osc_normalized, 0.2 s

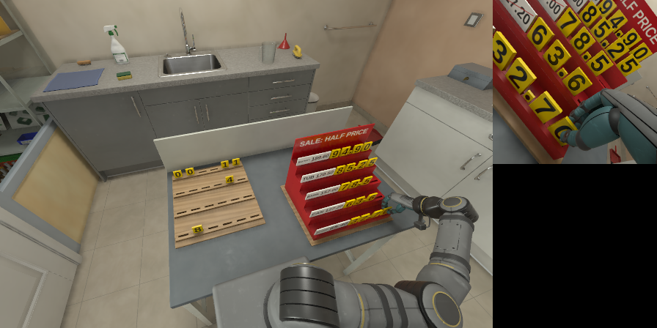R 251 -503 65, 11 -2 -99, 99 11 10, 8, tips 13 28 105, 18 49 105, 3 48 106. Base. Head -17 46. Camera 16 134 732, 67 -20 -72, -28 -96 0

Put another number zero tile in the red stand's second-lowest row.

[-0.006, 0.000, 0.027, 0.000, 0.000, 0.000, 0.56, 0.002, -0.021, -0.006, 0.000, 0.028, 0.000, 0.000, 0.039, -0.007, 0.000, 0.000, 0.000, 0.000, 0.000]
